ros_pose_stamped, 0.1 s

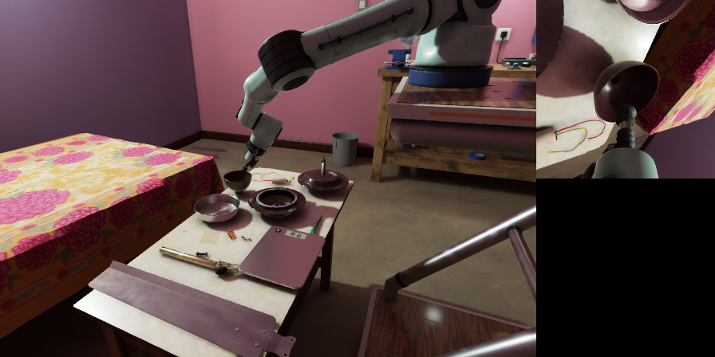R 853 -78 99, 53 -1 -85, 70 57 43, 40. Camera 320 824 525, 40 -82 -40, -91 -42 -3
pose: {position: {x: 0.8527, y: -0.0777, z: 0.0992}, orientation: {x: 0.448, y: 0.850, z: 0.123, w: 0.249}}
gripper: {position: 0.0400}

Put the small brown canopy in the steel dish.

pose: {position: {x: 0.8560, y: -0.0786, z: 0.0931}, orientation: {x: 0.448, y: 0.850, z: 0.123, w: 0.249}}
gripper: {position: 0.0000}
